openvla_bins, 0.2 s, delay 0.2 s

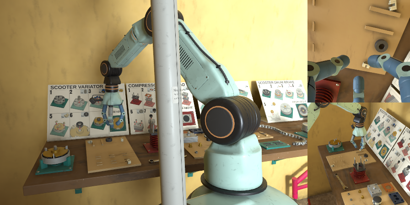R -191 96 1009, -1 98 20, -2 -20 98, 32, tips 0 -24 147, 21 12 147, -21 12 147. Base. Camera 411, 1 -98 -20

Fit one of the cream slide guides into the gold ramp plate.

138 142 143 129 146 131 57 128 128 128 128 128 128 128 128 128 128 128 128
